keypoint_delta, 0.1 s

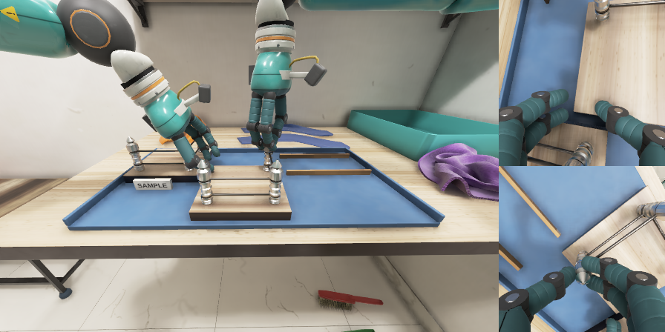R 40 111 316, 0 100 0, -58 0 -82, 7, tips 0 -14 144, 12 8 146, -12 11 146. L -85 152 322, 42 87 26, 9 25 -96, 28, tips 0 23 145, 12 -22 147, -12 -22 147. Base. Head -1 28. Camera 203, 0 46 89, 100 0 0

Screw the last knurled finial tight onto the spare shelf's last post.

R499500501497499494503499506t500521489i500484492m500480490 L500503500499502496499499504t500504502i500500500m500499500 B500500500 E500499
